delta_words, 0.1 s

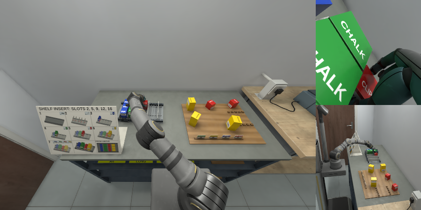R -105 615 619, 27 95 14, 3 -15 99, 28, tips 13 11 104, 13 66 105, 5 37 53. Base. Head 0 46. Camera 681, 0 72 70, 100 0 0

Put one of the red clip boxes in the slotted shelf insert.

R down 5 close 15t501518497i502483497m500500500 B500500500
